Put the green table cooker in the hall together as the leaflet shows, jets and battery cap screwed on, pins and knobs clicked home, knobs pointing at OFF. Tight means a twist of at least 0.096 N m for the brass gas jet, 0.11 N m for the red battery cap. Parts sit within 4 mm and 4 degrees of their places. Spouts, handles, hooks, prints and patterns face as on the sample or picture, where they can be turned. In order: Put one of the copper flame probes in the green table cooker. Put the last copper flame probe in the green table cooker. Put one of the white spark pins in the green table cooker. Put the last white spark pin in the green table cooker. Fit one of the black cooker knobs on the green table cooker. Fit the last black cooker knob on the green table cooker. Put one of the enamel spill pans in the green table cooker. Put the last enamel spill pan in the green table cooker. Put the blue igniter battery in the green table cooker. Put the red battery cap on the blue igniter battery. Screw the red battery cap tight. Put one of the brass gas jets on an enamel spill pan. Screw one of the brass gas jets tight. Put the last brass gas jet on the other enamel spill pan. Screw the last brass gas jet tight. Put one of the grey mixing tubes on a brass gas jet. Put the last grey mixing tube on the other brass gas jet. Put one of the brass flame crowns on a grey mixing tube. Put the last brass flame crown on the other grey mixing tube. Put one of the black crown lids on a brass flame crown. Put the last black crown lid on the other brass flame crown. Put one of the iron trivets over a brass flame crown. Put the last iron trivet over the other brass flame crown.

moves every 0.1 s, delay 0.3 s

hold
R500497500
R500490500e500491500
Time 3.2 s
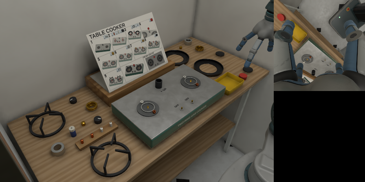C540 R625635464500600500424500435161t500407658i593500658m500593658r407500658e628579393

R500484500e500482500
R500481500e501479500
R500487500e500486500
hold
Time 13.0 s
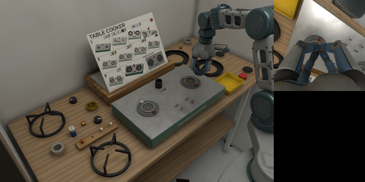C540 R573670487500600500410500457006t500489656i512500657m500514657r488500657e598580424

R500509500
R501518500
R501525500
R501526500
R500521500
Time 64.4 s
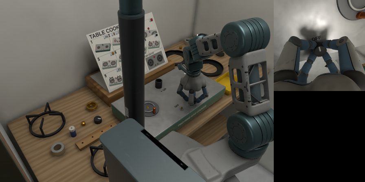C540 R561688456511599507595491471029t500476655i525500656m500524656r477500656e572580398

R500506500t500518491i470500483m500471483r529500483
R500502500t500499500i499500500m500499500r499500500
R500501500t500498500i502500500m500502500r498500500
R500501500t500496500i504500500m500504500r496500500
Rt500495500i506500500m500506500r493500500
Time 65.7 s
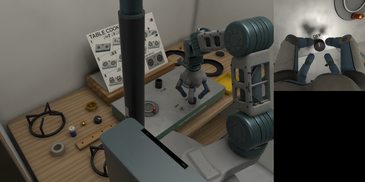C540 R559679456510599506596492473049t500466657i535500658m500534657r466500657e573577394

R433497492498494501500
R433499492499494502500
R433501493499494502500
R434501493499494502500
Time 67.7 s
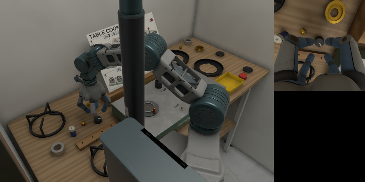C540 R449693445501600500600499510050t500466657i535500658m500534657r466500657e508600415

R500516500
R500524500
R501526500
R501524499
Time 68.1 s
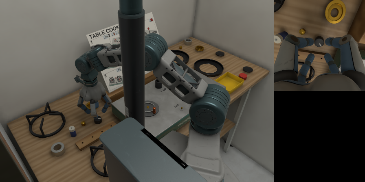C540 R449694445500600500600500510050t500466657i535500658m500534657r466500657e508600415

R500518500
R500509500
R500503500
hold
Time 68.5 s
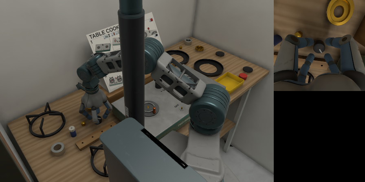C540 R449704445501600500600499510050t500466657i535500658m500534657r466500657e506605416

hold
Rt500504500i495500500m500495500r505500500
hold
Rt500504500i495500500m500495500r505500500
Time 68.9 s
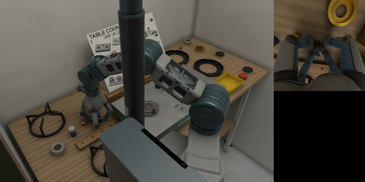C540 R449707445500600500600500510050t500466657i535500658m500534657r466500657e505606417

Rt500504500i495500500m500495500r505500500
Rt500504500i495500500m500495500r505500500
Rt500504500i495500500m500495500r505500500
Rt500504500i494500500m500498500r502500500
Rt500507497i488500495m500488495r512500495
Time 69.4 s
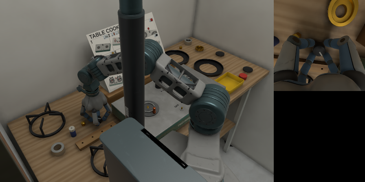C540 R449707445500600500600500510040t500470657i529500658m500529657r471500657e505606417

Rt500521489i466500480m500466480r534500480
Rt500533478i451500461m500451461r549500461
Rt500535475i449500455m500448455r552500455
R500498500t500534477i450500456m500449456r551500456
R500491500500498500500
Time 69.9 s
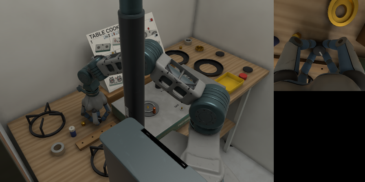C540 R449707445500600500600500510032t500475657i525500658m500525657r474500657e505606417

R500480500500497500500
R501465500500493500500
R501449500500488500500e514482494
R506439500500482500500
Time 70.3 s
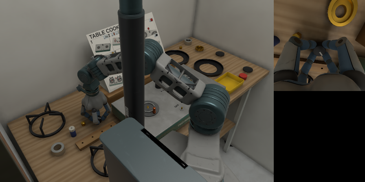C540 R449706445500600500600500510030t500476655i524500657m500524657r475500657e505605417

R514436499500476500500
R524441500500471500500
R534450500500467499500
R543462501500465499500
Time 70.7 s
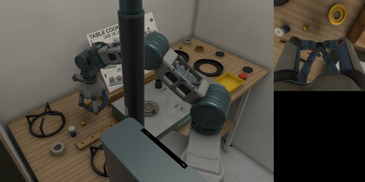C540 R449689445500600500597500523030t500476655i524500657m500524657r475500657e511597414

R549474500499464499500
R553484501499463499500
R556492501500463499500
R558497501500464499500
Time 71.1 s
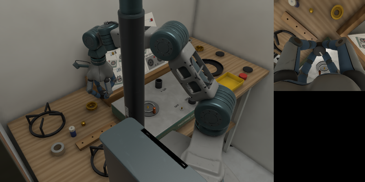C540 R462665445499600501575500566030t500476655i524500657m500524657r475500657e525586410

R559499500499464499500
R559500500499464499500
R559500501500464499500
R558500500500464499500
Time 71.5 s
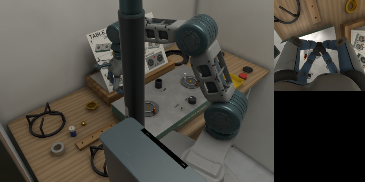C540 R485661445499600501532499595030t500476655i524500657m500524657r475500657e543580404

R558500501500464499500t500533479i450501456m499449455r551501456
R558502501500463499500
R559504501500463499500
R558509501499464499500
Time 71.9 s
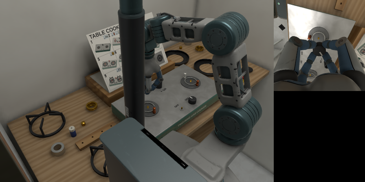C540 R507661445500600501487499599030t500476655i524500657m500524657r475500657e560576396

R555515501499466499500
R544521501500472499500
R528523500500482500500
R513519500500492499500
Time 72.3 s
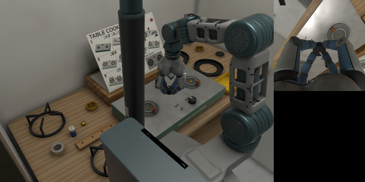C540 R534663445500600500434499575030t500476655i524500657m500524657r475500657e572573388

R504510500500497499500
hold
hold
hold
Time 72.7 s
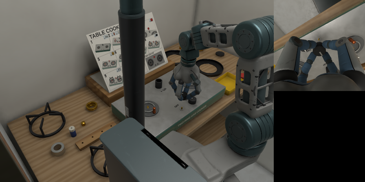C540 R547671445500600500416500554030t500476655i524500657m500524657r475500657e575574387

R499510500500503500500
R500521499500506500500
R500529499500505500500
R500528500
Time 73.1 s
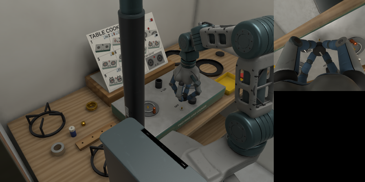C540 R547672445500600500415500553030t500476655i524500657m500524657r475500657e575574387

R500522500
R500515500
R500511499
R500510500t500532480i450501456m499449455r551501456e499505503
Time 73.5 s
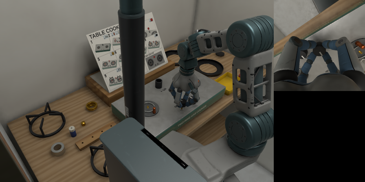C540 R547682445500600500418500558030t500476655i524500657m500524657r475500657e573576392

R500510500i450501456m499449455r551501456e499505503
R500511500i450501456m499449455r551501456e498504505
R500512500t500534478m500450457r551500457e497503506
Re498503505
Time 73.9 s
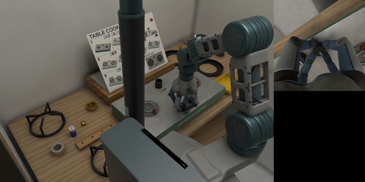C540 R547687445500600500418500558030t500476655i524500657m500524657r475500657e572577394

hold
hold
hold
R500506500t500519491i470500483m500470483r530500483
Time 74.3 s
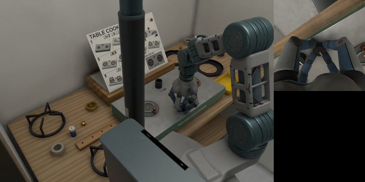C540 R547688445500600501418499558030t500476655i524500657m500524656r475500657e572578394

R500502500t500499500i501500500m500499500r501500500
R500501500t500498500i502500500m500502500r498500500
Rt500496500i504500500m500504500r496500500
Rt500490501i512500500m500512500r489500500
R500499500t500474501i527500500m500527500r474500500
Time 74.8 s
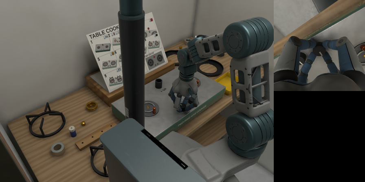C540 R547687445500600500418500558033t500474656i526500657m500525657r474500657e572578393

R500489500t500465501i534500500m500535500r466500500
R498478501t500464500i536500500m500536500r464500500
R491468510t500478500
R483465520r480500499
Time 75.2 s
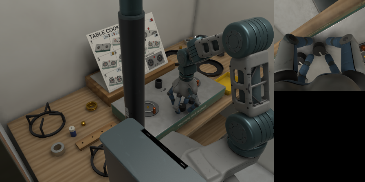C540 R547687445500600500418500558067t500456657i543500658m500542658r458500658e572578394

R473473531r493500499
R467485536r498500500
R471494532r501500500
R479498522
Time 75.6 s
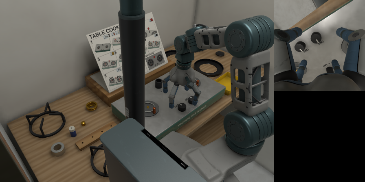C540 R543674450500600500418500558125t500428657i572500658m500571658r427500657e572576392

R490499511
hold
hold
hold
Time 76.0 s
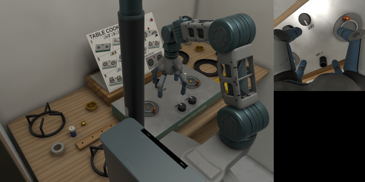C540 R532672462500600500418501558126t500428657i573500658m500572657r427500657e565579403

hold
B502500500
B508500500
B517500500
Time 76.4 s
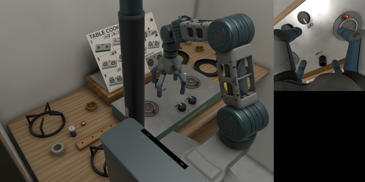C540 R532672462500600500418500558126t500428657i573500658m500572657r427500657e564579404

B526500500
B535500499
B543500499
B550500499
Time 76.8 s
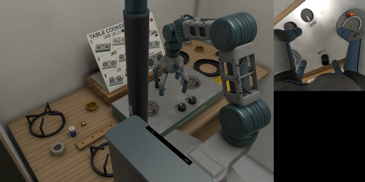C540 R535672465500600500418500558126t500428657i573500658m500572657r427500657e567579406

B555500499
B560500499
B565500499
B568500499
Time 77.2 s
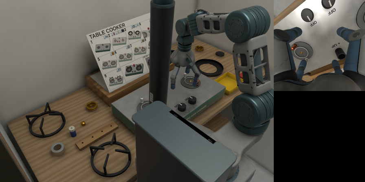C540 R551672478500600500418500558126t500428657i573500658m500572657r427500657e580579417

B569500499
B570500499
B569500500
B567500500
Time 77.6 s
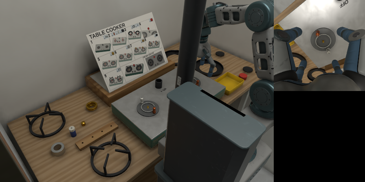C540 R573672497500600500419500558126t500428657i573500658m500572657r427500657e602579435

B563500499
B559500499
B554500499
B548500499
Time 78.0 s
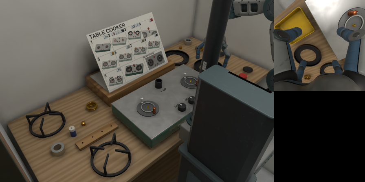C540 R596672516500600500419500558126t500428657i573500658m500572657r427500657e625579455

B540500500
R499500499 B532500500
B523500500
B515500500
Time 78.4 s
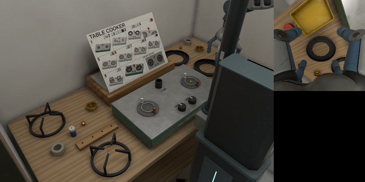C540 R613672531500600500419500558126t500428657i573500658m500572657r427500657e643579470

hold
hold
hold
hold
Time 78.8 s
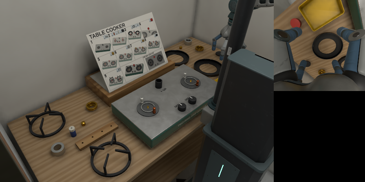C540 R620672536500600500419500558126t500428657i573500658m500572657r427500657e651579477

hold
R495507505
R489514512
R483525521
